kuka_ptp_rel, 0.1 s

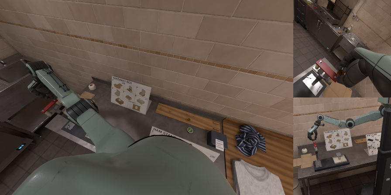R joints -76 65 45 19 -77 -29, 202 815 378, -1 2 -100, -27 96 2, 17, tips 20 35 149, 31 71 150, 8 73 150, -13 51 67. Torso joints 791. Base. Head 24 53. Camera 98 31 913, 55 24 -80, 41 -91 0

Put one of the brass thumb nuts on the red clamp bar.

PTP_REL {A1 -0.03, A2 -0.39, A3 0.41, A4 -0.02, A5 -0.01, A6 0.03}
GRIP(2.9)
